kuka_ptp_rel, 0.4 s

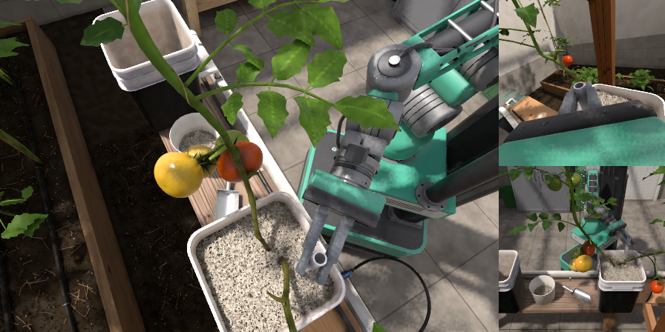R joints -43 -18 11 122 -37 -4 165, 289 493 448, 14 95 -27, 99 -14 0, 20. Torso joints 175. Camera 382 553 886, 10 -41 -91, -95 -30 3

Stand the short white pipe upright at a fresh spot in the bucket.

PTP_REL {A1 0.48, A2 -0.83, A3 -0.09, A4 0.67, A5 0.51, A6 0.06, A7 0.31}
GRIP(0.2)
